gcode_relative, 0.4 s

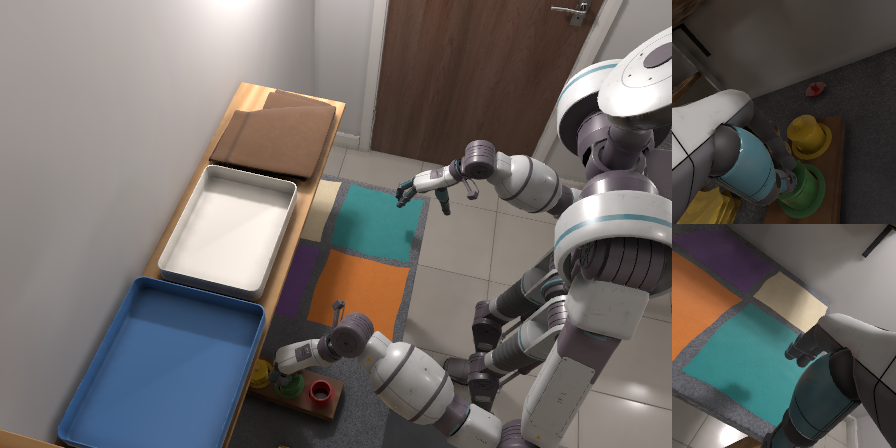R 355 -218 113, 0 0 -100, 100 0 0, 119, tips 21 -14 152, 30 130 154, 6 130 155. L 606 382 93, 13 6 -99, -88 -46 -14, 2, tips 23 -47 153, 30 -67 154, 6 -73 155. Base. Camera 420 898 1522, 10 -57 -82, -97 -23 4

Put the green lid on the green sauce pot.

T2 G91 G1 X-0.2 Y0.5 Z-7.6 A0.0 B0.0 C0.0 S0.0
T2 M100 (thumb) 0.8 -2.6 -1.0
